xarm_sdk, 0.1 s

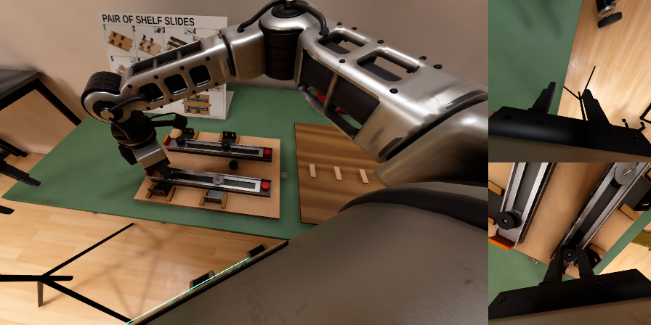R 404 62 34, 0 0 -100, -98 -21 0, 25. L 433 339 77, 0 0 -100, -84 54 0, 52. Base. Head -25 54. Camera 106 -30 392, 53 -24 -81, -42 -91 0
right.set_servo_cartesian([403.5, 62.0, 33.6, -179.9, 0.0, -77.7])
right.set_gripper_position(190)
left.set_servo_cartesian([433.2, 338.9, 77.0, -180.0, 0.0, -122.9])
left.set_gripper_position(404)
base.move(0.0, 0.0, 0.0)
head.move(-24.8, 54.4)

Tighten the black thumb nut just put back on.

right.set_servo_cartesian([403.6, 61.1, 33.6, -180.0, 0.0, -79.7])
right.set_gripper_position(113)
left.set_servo_cartesian([433.3, 338.9, 76.8, -180.0, 0.0, -122.9])
base.move(-0.1, 0.0, 0.0)
head.move(-24.7, 54.4)
